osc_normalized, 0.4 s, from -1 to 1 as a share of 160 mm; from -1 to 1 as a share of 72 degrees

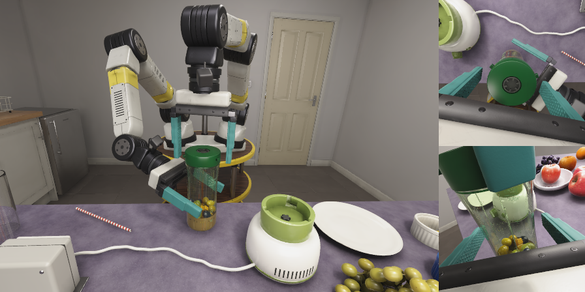R 699 -4 82, 47 82 -31, 87 -50 0, 110. L 690 -20 192, -1 0 -100, -24 -97 0, 110. Camera 1136 -26 365, -94 9 -32, 8 100 4

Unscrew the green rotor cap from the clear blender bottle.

[0.002, 0.002, -0.004, 0.001, 0.001, 0.001, -0.27, 0.000, 0.000, 0.000, 0.003, -0.002, 0.000, -0.27]
